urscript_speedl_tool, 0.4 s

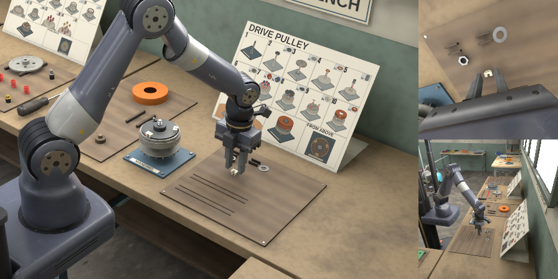R 114 974 1382, 0 100 -1, 80 0 -60, 28. Base. Camera 1000, 3 54 84, 100 -5 0

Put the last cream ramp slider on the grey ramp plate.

speedl(in_tool([0.000, -0.002, 0.018, 0.00, 0.00, 0.00]), a=5)
rq_move(189)
set_base([0.000, 0.000, 0.000])
